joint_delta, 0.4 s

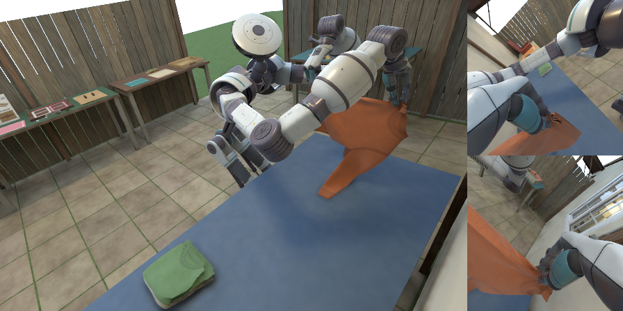R joints 121 42 -57 94 96 -83 -27, 776 -137 409, 23 -6 -97, 25 97 0, 0, tips 22 44 155, 34 64 154, 5 63 156. L joints 111 22 -40 124 104 -96 -4, 455 -57 408, 12 -4 -99, 25 97 0, 0, tips 20 -45 154, 27 -65 155, 6 -64 155. Torso joints 374. Base. Camera 787 -1140 828, -52 65 -56, 83 54 -15

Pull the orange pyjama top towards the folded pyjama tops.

R536449498471479486521500t503533487i495483492m502489494 L525529542482548473486500t505468487i501523490m501509495 B500500500
